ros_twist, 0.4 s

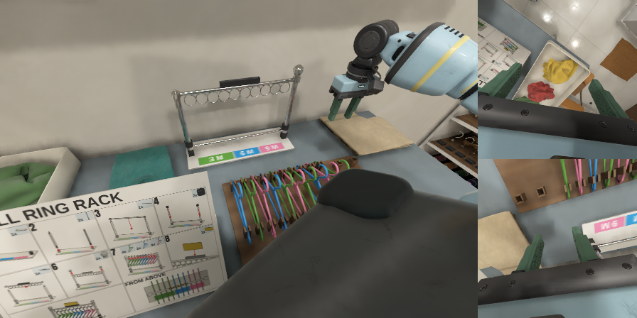R 390 -605 210, 0 0 -100, 42 91 0, 47. L 314 444 461, 0 0 -100, 0 100 0, 110. Base. Head -37 47. Camera 188 -47 539, 54 -41 -73, -61 -80 0

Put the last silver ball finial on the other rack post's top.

right_twist: {linear: {x: 0.000, y: 0.000, z: 0.000}, angular: {x: 0.00, y: 0.00, z: 0.00}}
right_gripper: {position: 0.047}
left_twist: {linear: {x: 0.000, y: 0.000, z: 0.000}, angular: {x: 0.00, y: 0.00, z: 0.00}}
left_gripper: {position: 0.110}
cmd_vel: {linear: {x: 0.090, y: 0.165}, angular: {z: -0.174}}
head: {pan: 0.00, tilt: 0.00}
